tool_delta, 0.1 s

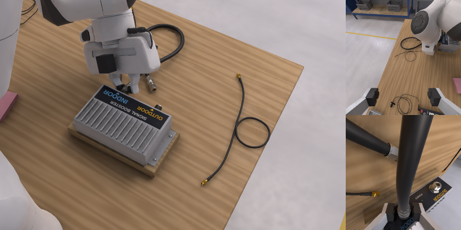R -84 705 547, 19 75 -63, 73 -54 -42, 28. L -325 468 822, 74 66 -12, -25 9 -97, 80. Camera 1553, 2 83 56, 100 -2 0

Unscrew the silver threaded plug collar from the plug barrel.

R501500500487501506472 L500500500
